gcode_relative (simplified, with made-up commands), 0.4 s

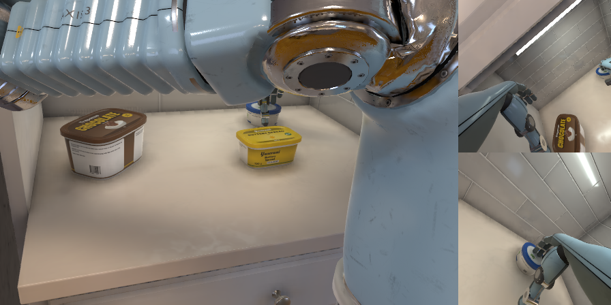R 717 -93 953, 5 -10 -99, 93 -36 8, 108, tips 16 27 127, 24 154 126, 6 153 126, -11 152 123, -28 154 105. L 515 300 1252, 0 0 -100, -100 0 0, 108, tips 16 -23 126, 25 -155 127, 7 -155 127, -11 -156 122, -28 -156 103. Camera -215 353 1284, 85 -33 -41, -33 -94 7

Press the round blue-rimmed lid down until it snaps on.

T1 G91 G1 X-1.1 Y0.7 Z-7.6 A0.0 B0.0 C0.0 S96.1
T1 M100 (index) 0.5 -1.9 0.3
T1 M100 (middle) 0.3 -1.0 0.5
T2 G91 G1 X-0.3 Y0.5 Z-0.3
